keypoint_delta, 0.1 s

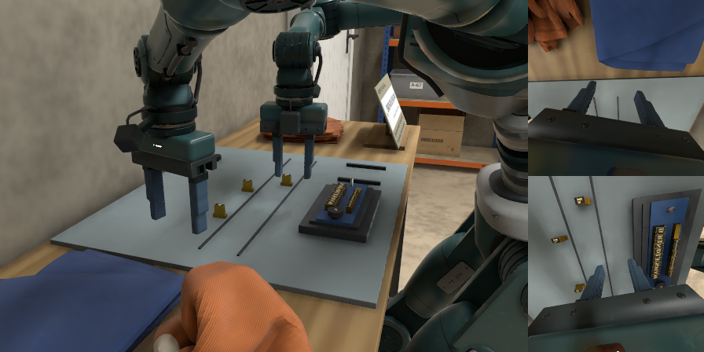R 50 273 785, 0 100 -1, 97 0 -24, 42. L -120 265 574, 0 100 0, -82 0 58, 68. Base. Camera 355, 0 34 94, 100 1 0

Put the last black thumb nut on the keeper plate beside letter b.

R464500558501500502500500499 L500500500499500499499500499 B500500500
